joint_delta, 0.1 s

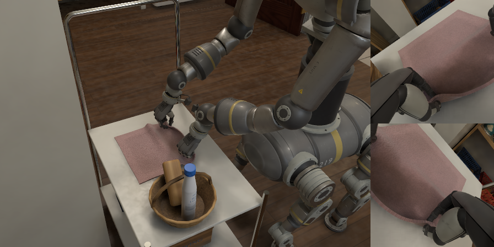R joints 15 24 -9 83 17 -46 6, 461 -303 462, -29 -5 -96, 96 2 -29, 0, tips 14 31 102, 14 47 103, 6 37 54, -8 34 49, -18 34 44. L joints 49 -2 -79 59 0 -53 86, 457 -134 461, -28 -18 -94, -96 -2 29, 0, tips 13 -32 102, 14 -47 103, 5 -37 54, -8 -34 49, -18 -33 44. Torso joints 143. Camera 902 669 1366, -36 -68 -64, -89 46 2

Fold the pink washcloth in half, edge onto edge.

R514500495492503478498501t500505499i500496499m500501499r500501500l500500499 L512496496491537495484501t500496499i500503499m500499499r500499499l500499499
